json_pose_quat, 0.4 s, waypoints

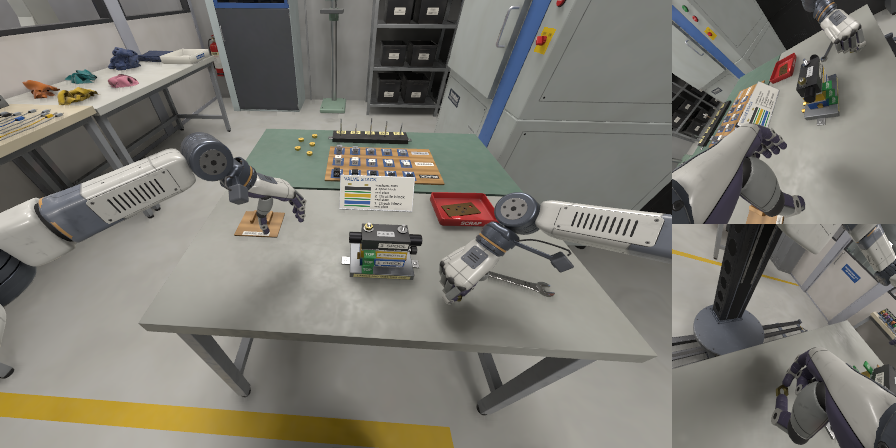R 425 -289 21, 0 0 -100, -44 90 0, 5, tips 18 32 107, 18 60 108, 6 44 64, -10 42 57, -22 41 52. L 577 103 129, 0 0 -100, -49 87 -1, 71, tips 15 -4 125, 21 -89 126, 4 -89 126, -12 -90 122, -28 -92 108. Base. Head -2 43. Camera 133 -3 533, 73 -3 -68, -4 -100 0
{"right": {"position": [0.425, -0.289, 0.021], "rotation": [0.003, 0.227, -0.974, 0.001], "gripper": 0.005, "thumb": [0.018, 0.032, 0.107], "index": [0.018, 0.060, 0.108], "middle": [0.006, 0.044, 0.064], "ring": [-0.010, 0.042, 0.057], "little": [-0.022, 0.041, 0.052]}, "left": {"position": [0.577, 0.103, 0.129], "rotation": [0.001, -0.253, 0.967, -0.003], "gripper": 0.071, "thumb": [0.015, -0.004, 0.125], "index": [0.021, -0.089, 0.126], "middle": [0.004, -0.089, 0.126], "ring": [-0.012, -0.090, 0.122], "little": [-0.028, -0.092, 0.108]}, "base": [0.000, 0.000, 0.000], "head": [-0.043, 0.749]}

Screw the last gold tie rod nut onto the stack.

{"right": {"position": [0.425, -0.289, 0.035], "gripper": 0.001, "thumb": [0.018, 0.034, 0.105], "index": [0.018, 0.057, 0.106], "middle": [0.006, 0.044, 0.066], "ring": [-0.010, 0.042, 0.058], "little": [-0.022, 0.041, 0.053]}, "left": {"thumb": [0.015, -0.003, 0.125], "middle": [0.004, -0.090, 0.126]}}
